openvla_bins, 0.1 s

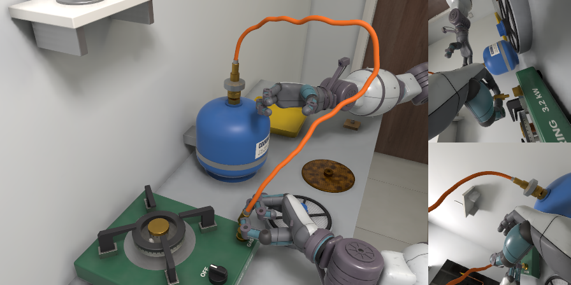R 168 -81 877, -27 40 -87, -96 -16 23, 65, tips 21 15 153, 30 101 154, 6 100 154. L 57 153 814, -95 -2 30, -24 65 -72, 2, tips 24 -42 133, 27 -72 135, 8 -56 78. Base. Camera 700, 1 -83 -55

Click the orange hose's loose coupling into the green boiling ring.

128 128 128 128 128 128 139 128 128 128 128 128 128 128 128 128 128 129 129 131 129 127 0 128 128 128 128 128 128 128 128 128 128 128 128
